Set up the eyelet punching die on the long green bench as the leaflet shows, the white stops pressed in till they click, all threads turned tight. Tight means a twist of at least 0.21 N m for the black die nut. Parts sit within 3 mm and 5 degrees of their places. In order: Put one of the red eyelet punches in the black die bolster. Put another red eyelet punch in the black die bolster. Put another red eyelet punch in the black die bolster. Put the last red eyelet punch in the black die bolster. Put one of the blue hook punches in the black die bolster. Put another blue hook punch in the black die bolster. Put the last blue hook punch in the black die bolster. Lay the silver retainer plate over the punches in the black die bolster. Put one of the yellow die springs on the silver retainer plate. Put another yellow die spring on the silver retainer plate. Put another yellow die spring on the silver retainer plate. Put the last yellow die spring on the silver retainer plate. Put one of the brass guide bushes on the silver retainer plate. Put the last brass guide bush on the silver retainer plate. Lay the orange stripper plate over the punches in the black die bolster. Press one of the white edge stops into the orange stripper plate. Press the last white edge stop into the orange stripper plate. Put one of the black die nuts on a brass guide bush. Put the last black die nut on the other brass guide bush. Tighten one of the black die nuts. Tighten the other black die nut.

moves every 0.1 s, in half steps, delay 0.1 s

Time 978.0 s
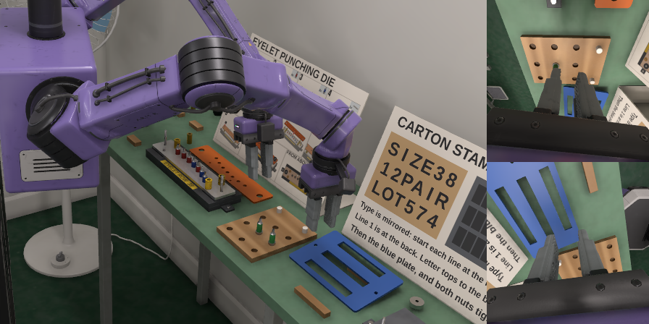C529 R554699553500600500412500452030e500604502 L523700595512597477588500547022e459597644

B500500568
B500500559
R501500497 B500500549
L501500497 B500500537
R500500496 B500500524
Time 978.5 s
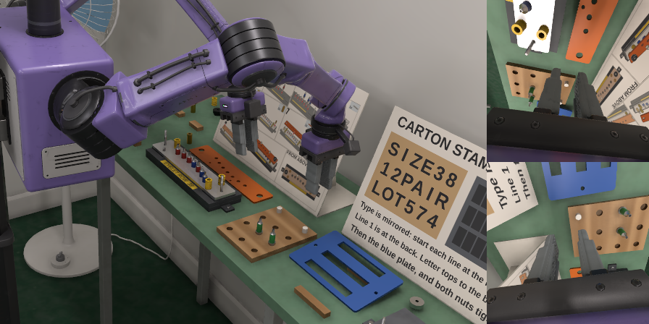C529 R554699581500600500423500437030e511604519 L517700616517597480578500563022e445597652

B500500511
R500500496 L501500497
hold
L501500497
hold
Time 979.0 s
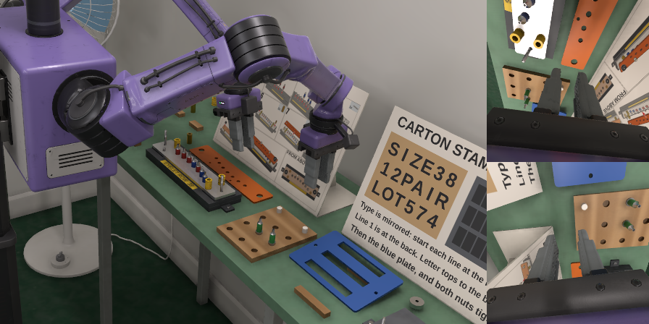C529 R554699585500600500425500434030e513604524 L515700619517597481576500565022e442597653

hold
hold
B495500491
B487500475
R498498497 B478501455
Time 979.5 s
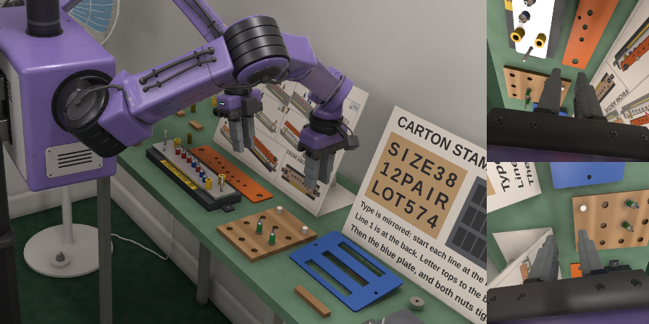C529 R553700581500600500423500436030e510604520 L515700616516597480577500563022e442597651

R495496491 L496496493 B471502441
R496496490 L496496490 B468502435
B469502439
B475501450
B483501467
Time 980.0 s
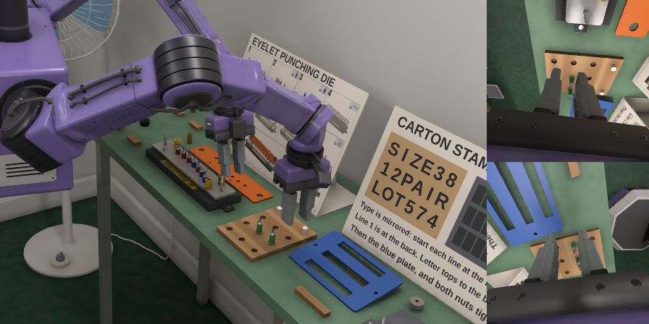C529 R537699542500600501411501454030e483604493 L508699584512597478589499546022e445597635

L503502508 B492500486
R504502507
L504502507
hold
hold
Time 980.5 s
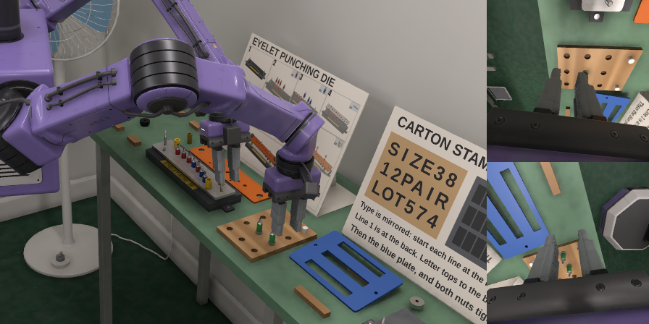C529 R536699539500600500410500456030e480604490 L507700582512597477590500544022e445597634

hold
hold
hold
hold
B501500497
